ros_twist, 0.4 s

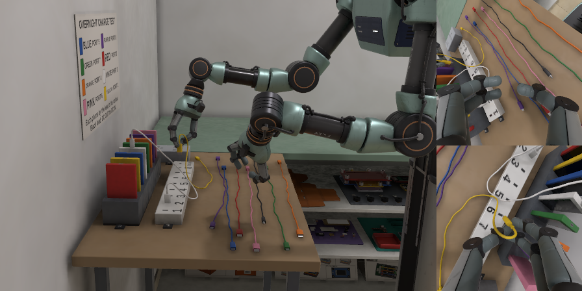R 637 -129 999, 26 32 -91, 79 48 39, 0, tips 0 -5 143, 12 11 146, -12 -2 144. L 446 122 996, 14 -61 -78, -61 57 -55, 22, tips 0 20 129, 12 -19 130, -12 -19 131. Base. Camera 525 1301 1398, -1 -96 -27, -100 0 1

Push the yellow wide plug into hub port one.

right_twist: {linear: {x: 0.000, y: 0.001, z: 0.000}, angular: {x: 0.00, y: 0.00, z: 0.00}}
right_gripper: {position: 0.000}
right_thumb: {thumb_x: 0.000, thumb_y: 0.000, thumb_z: 0.000}
right_index: {index_x: 0.000, index_y: 0.000, index_z: 0.000}
right_middle: {middle_x: 0.000, middle_y: 0.000, middle_z: 0.000}
left_twist: {linear: {x: 0.000, y: 0.001, z: 0.000}, angular: {x: 0.00, y: 0.00, z: 0.00}}
left_gripper: {position: 0.022}
left_thumb: {thumb_x: 0.000, thumb_y: 0.000, thumb_z: 0.000}
left_index: {index_x: 0.000, index_y: 0.000, index_z: 0.000}
left_middle: {middle_x: 0.000, middle_y: 0.000, middle_z: 0.000}
cmd_vel: {linear: {x: -0.017, y: -0.001}, angular: {z: 0.508}}
